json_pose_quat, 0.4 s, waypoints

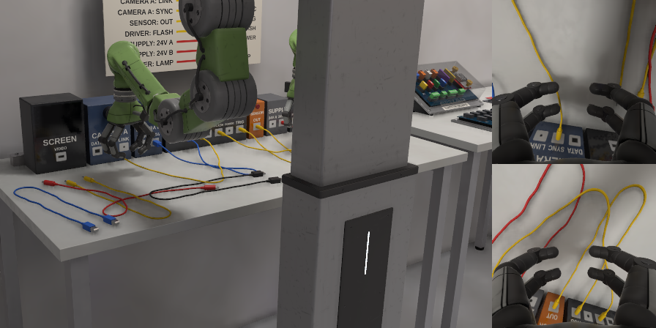R 439 -351 75, 0 1 -100, -42 91 0, 40, tips 18 -28 131, 18 28 130, -18 28 131, -18 -28 131. L 500 189 57, 1 -1 -100, -15 99 -1, 40, tips 18 28 130, 18 -28 130, -18 -28 131, -18 28 131. Base. Camera -963 904 551, 76 -57 -30, -60 -80 2
{"right": {"position": [0.439, -0.351, 0.075], "rotation": [0.003, -0.213, 0.977, 0.002], "gripper": 0.040, "thumb": [0.018, -0.028, 0.131], "index": [0.018, 0.028, 0.130], "middle": [-0.018, 0.028, 0.131], "ring": [-0.018, -0.028, 0.131]}, "left": {"position": [0.500, 0.189, 0.057], "rotation": [0.003, -0.078, 0.997, -0.005], "gripper": 0.040, "thumb": [0.018, 0.028, 0.130], "index": [0.018, -0.028, 0.130], "middle": [-0.018, -0.028, 0.131], "ring": [-0.018, 0.028, 0.131]}, "base": [0.000, 0.000, 0.000]}

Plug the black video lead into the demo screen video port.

{"right": {"gripper": 0.041}, "left": {"position": [0.480, 0.287, 0.042], "rotation": [0.000, -0.105, 0.994, 0.000], "gripper": 0.041, "index": [0.018, -0.029, 0.130], "middle": [-0.018, -0.028, 0.130]}}
